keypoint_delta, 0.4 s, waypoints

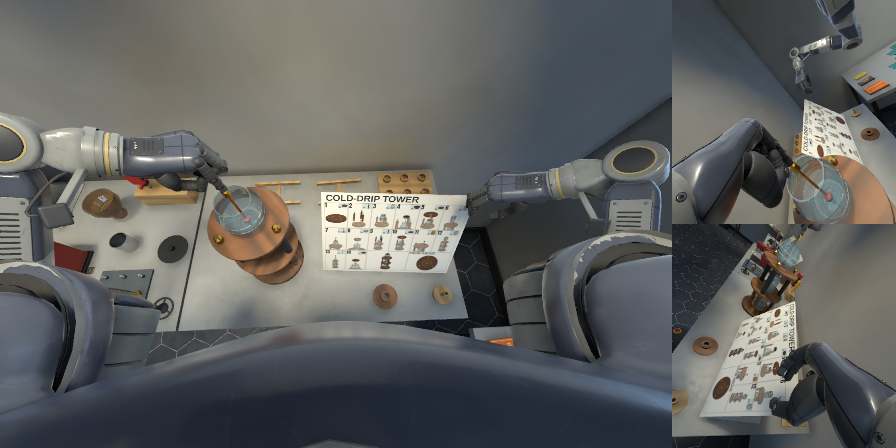R 352 515 260, -5 100 2, -95 -5 30, 33, tips 15 23 124, 24 70 125, 7 70 125, -10 40 66, -22 39 59. L -211 376 243, 33 94 10, -89 35 -29, 0, tips 21 -44 81, 17 -47 124, 6 -44 74, -10 -40 67, -22 -39 60. Base. Head -3 66. Camera 828, 0 91 41, 100 0 0

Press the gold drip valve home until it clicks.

R500500500505500498497500501t500500500l500500500 L501512499498500500498500500t501500500i500499500m500500501r500500500l500500501 B500500500
